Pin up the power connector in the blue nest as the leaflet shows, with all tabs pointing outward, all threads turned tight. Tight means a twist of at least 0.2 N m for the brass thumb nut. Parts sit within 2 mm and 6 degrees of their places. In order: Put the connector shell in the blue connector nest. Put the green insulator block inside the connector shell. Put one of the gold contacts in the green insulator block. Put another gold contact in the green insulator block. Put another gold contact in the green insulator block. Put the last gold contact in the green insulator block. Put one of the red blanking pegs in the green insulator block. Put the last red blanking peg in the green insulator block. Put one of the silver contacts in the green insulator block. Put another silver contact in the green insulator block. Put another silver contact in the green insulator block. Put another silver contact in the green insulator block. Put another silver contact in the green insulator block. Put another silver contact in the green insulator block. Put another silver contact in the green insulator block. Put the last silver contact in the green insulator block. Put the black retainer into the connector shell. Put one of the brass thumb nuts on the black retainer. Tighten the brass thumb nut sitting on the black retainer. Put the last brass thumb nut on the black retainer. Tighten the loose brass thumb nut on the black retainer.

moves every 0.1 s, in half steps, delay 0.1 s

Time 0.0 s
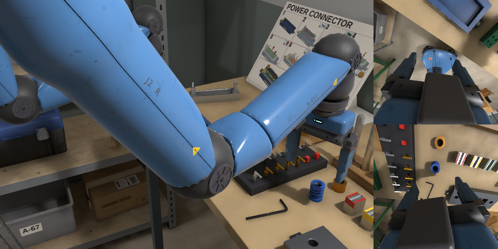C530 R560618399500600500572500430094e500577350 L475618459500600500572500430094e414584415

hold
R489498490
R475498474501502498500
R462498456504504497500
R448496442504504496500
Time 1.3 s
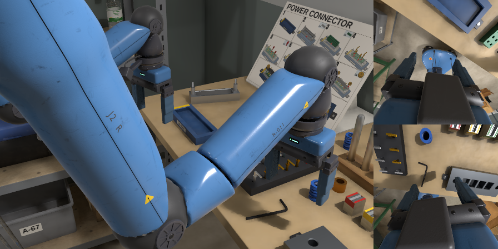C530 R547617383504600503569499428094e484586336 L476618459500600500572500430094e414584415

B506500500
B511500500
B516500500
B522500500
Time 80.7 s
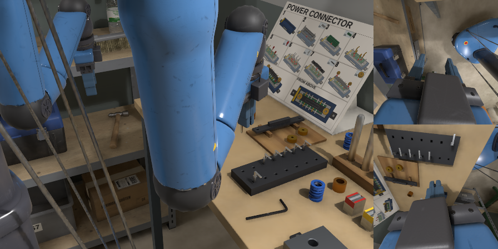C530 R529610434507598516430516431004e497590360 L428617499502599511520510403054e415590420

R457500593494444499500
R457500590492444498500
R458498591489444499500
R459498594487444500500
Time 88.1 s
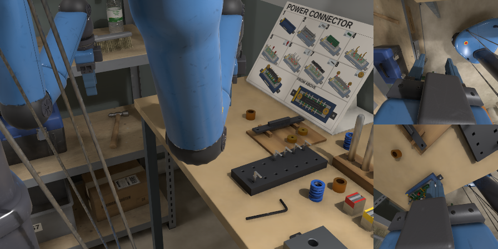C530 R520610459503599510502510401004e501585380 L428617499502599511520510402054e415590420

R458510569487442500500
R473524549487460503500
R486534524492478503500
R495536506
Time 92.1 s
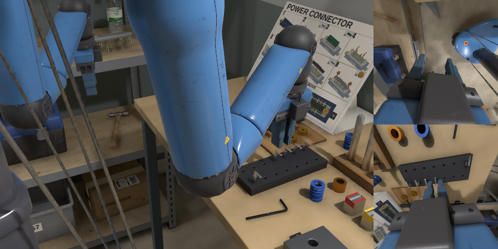C530 R550622426499600505411502455014e504589364 L428617499502599511520510402054e415590420

hold
hold
hold
R500510500
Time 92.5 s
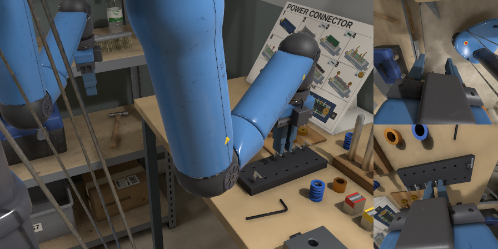C530 R551624426498600504410500456014e504589364 L428617499502599511520510402054e415590420

R500522500
R500524500
R500520500500500500492
R500512500
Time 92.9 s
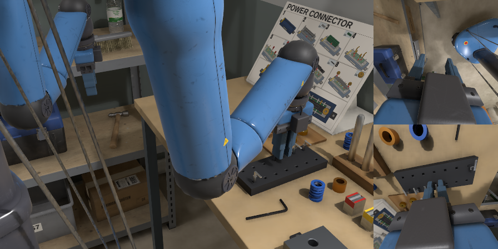C530 R551628426498600504410500455014e503589363 L428617499502599511520510402054e415590420

hold
hold
hold
hold
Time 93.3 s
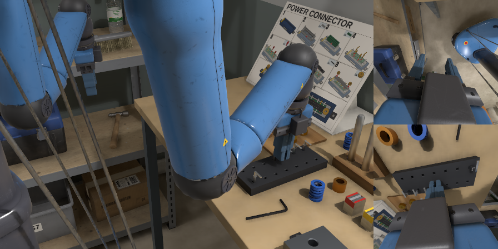C530 R551630426498600504410500456004e503589363 L428617499502599511520510402054e415590420

R500496500
R500482500
R500464500
R499442497505500494500
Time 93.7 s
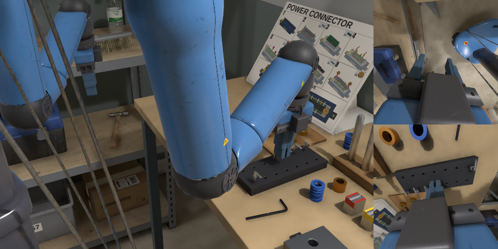C530 R551627426498600504410500456004e503589363 L428617499502599511520510402054e415590420

R494428499509496487500
R479430519511480483500
R463440542511462483500
R450464564504448488500
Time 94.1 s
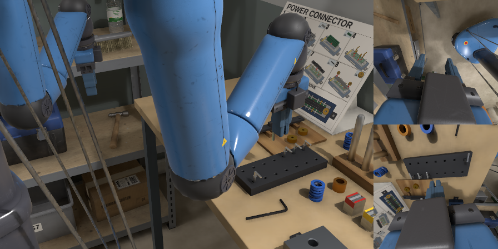C530 R548612429507599512416513447004e502589363 L428617499502599511520510402054e415590420

R442488578496440494500
R440500584495436497500
R442502583495436497500
R442500583492436498500
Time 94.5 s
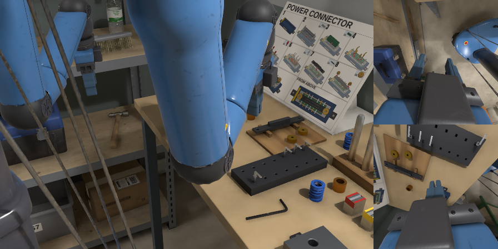C530 R535609445506599513449515415004e502588371 L428617499502599511520510402054e415590420

R440498584491436500500
R440498584491436500500
R440500584488436501500
R440500584486436502500
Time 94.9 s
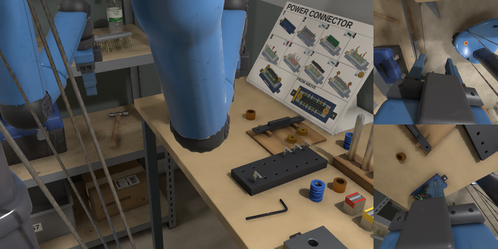C530 R522609464502600508496508400004e503583386 L428617499502599511520510403054e415590420

R443500581486438502500
R457512563493452501500
R470524541499468502500
R486534520502484501500
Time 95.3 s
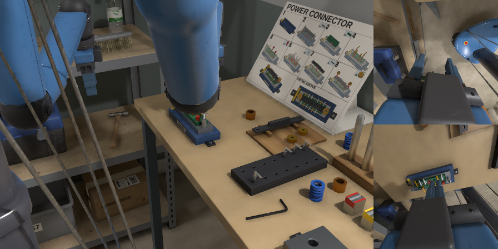C530 R510611479500600499537499407004e500574402 L428617499502599510520510402054e415590420

R497536505 L501498498
R501524498
R501508498
hold
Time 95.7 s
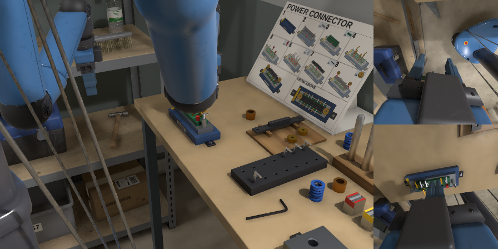C530 R509617481500600500541500409004e499573403 L428617499502599511520510402054e415590420

R500500500500500500500
hold
R500504500500498500500
R501512503498498499500
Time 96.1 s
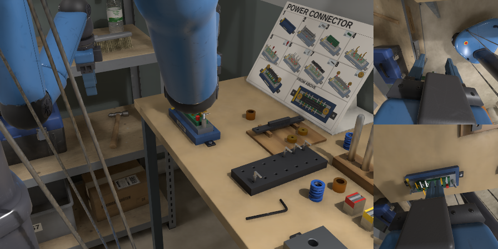C530 R509618481500600500541500409004e500574403 L428617499502599511520510402054e415590420

R501514503
R499516502
R498520499
R499526497
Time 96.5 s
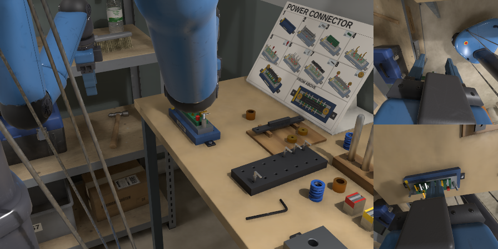C530 R509621481500600499541499409004e499573403 L428617499502599511520510402054e415590420

R501526498
R501524498
R501516498
hold
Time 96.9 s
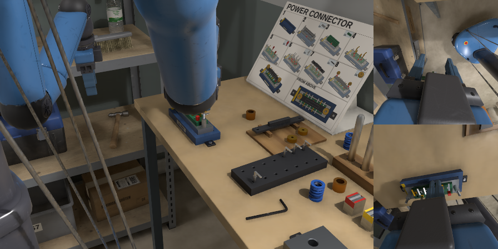C530 R509627481500600499541499409004e499574402 L428617499502599511520510402054e415590420

hold
R500502500500502500504
hold
R500492500
R500476500
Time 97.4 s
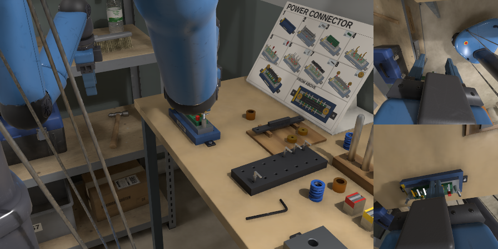C530 R509627481500600499541499409004e499574402 L428617499502599511520510402054e415590420

R505460494500504500500
R516456481502516501500
R534466464502532501509
R554482442500550500500
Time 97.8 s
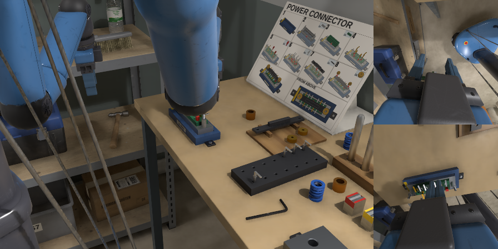C530 R511620479500600500536500407005e500575401 L428617499502599510520510402054e415590420

R565494430500560500500
R567500426500562500500
R566500428498562499500
R566500428498562499500
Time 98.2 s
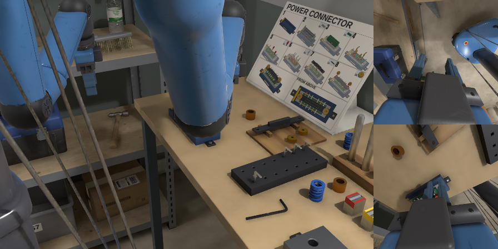C530 R524617465500600501494501400014e504580391 L428617499502599511520510402054e415590420

R566500428500562500500
R566500428503562499500
R567500426504562497500
R565500425504562497500
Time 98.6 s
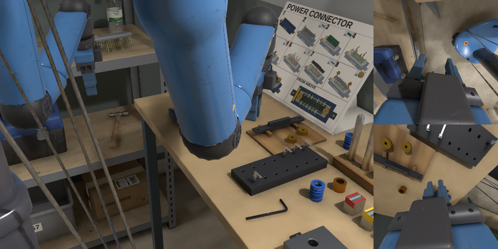C530 R539617449500600502448502414014e507584380 L428617499502599510520510402054e415590420

R562504431502560501500
R559512438498554504500
R543524455497542505500
R523538476502522505500
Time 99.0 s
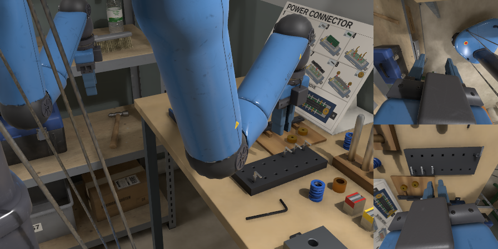C530 R554618434500600503416502446014e509586372 L428617499502599511520510402054e415590420

R508534493503508504500
R501516498502502501500
hold
hold
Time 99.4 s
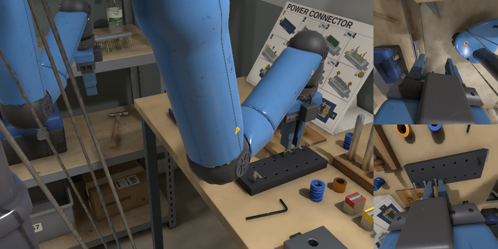C530 R557625431498600504410500456014e509587369 L428617499502599511520510402054e415590420

hold
R502510501
R503522499502500501500
R501524498
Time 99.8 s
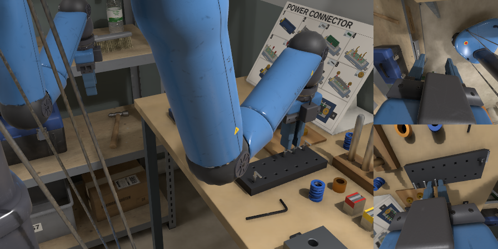C530 R557626431498600504410500455014e508587369 L428617499502599511520510402054e415590420

R500520500500500500492
hold
hold
R500500500
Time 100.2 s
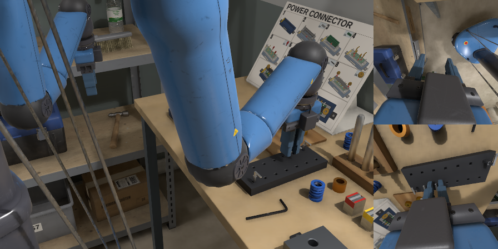C530 R557630431497600505410500456008e508587368 L428617499502599511520510402054e415590420

R500498500
R501482498
R501462498501500498500
R499438497503498495500
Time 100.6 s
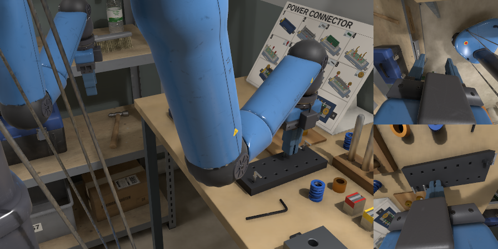C530 R557628431498600505410500456004e508587369 L428617499502599511520510402054e415590420

R493424501504490488500
R478430513506458483500
R460446529505424480500
R452470541502406483500
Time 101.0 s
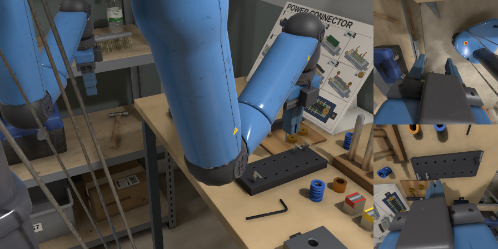C530 R555614432505599509418509443004e507587369 L428617499502599511520510402054e415590420

R450490546497398487500
R451500549494396490500
R451502547491396491500
R451500547491396491500
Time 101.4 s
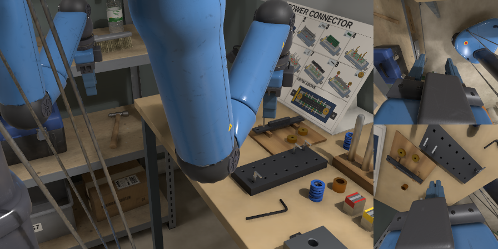C530 R544610442507599513481514403004e505587371 L428617499502599511520510402054e415590420

R451498547493396492500
R450498546493396492500
R449498548493396492500
R451500549493396492500
